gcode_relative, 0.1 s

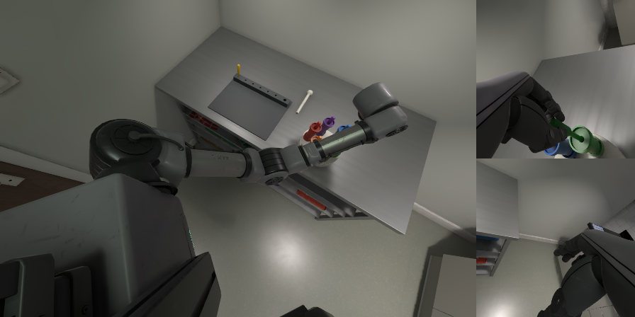R 486 -386 1225, 0 0 -100, 100 0 0, 96, tips 15 -12 123, 26 105 124, 5 106 125, -16 106 122, -40 102 103. L 717 168 1079, 1 1 -100, -99 13 -1, 8, tips 15 -34 124, 21 -56 125, 5 -58 125, -12 -43 56, -28 -40 51. Base. Head 69 69. Camera 180 52 1613, 13 34 -93, 93 -36 0

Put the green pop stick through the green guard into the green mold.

T2 G91 G1 X0.0 Y0.0 Z0.0 A0.0 B0.0 C0.0 S0.0
